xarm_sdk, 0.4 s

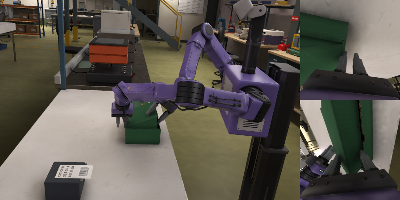R 464 54 113, 61 12 -78, -77 -14 -63, 59. L 613 84 74, 8 -42 -91, 98 19 0, 22. Base. Camera 399 1256 626, 7 -94 -33, -99 -10 7
right.set_servo_cartesian([463.6, 53.9, 113.3, -141.3, 0.1, -79.3])
right.set_gripper_position(534)
left.set_servo_cartesian([613.0, 84.2, 74.1, 180.0, 25.1, 100.8])
left.set_gripper_position(197)
base.move(0.0, 0.0, 0.0)

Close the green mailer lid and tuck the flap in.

right.set_servo_cartesian([463.3, 53.7, 109.7, -158.2, -0.1, -79.3])
right.set_gripper_position(579)
left.set_servo_cartesian([613.1, 84.3, 73.5, 180.0, 25.1, 100.8])
left.set_gripper_position(199)
